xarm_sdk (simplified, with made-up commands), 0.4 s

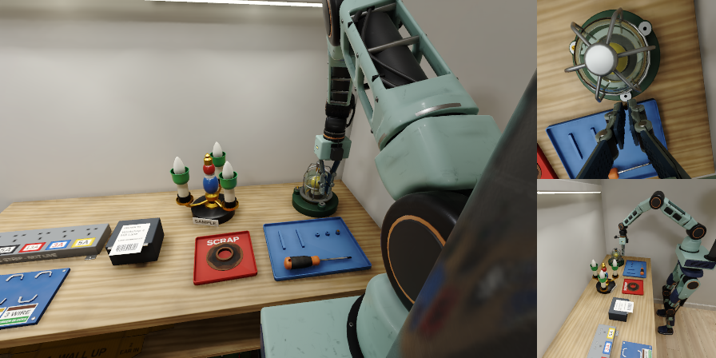R 598 -115 120, 0 0 -100, 1 -100 0, 7. Base. Camera -87 187 580, 85 -13 -51, -14 -99 2
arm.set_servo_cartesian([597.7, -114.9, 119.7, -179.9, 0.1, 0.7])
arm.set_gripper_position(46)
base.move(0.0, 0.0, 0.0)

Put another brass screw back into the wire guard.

arm.set_servo_cartesian([602.6, -114.7, 112.5, -179.9, -0.3, 0.7])
arm.set_gripper_position(0)
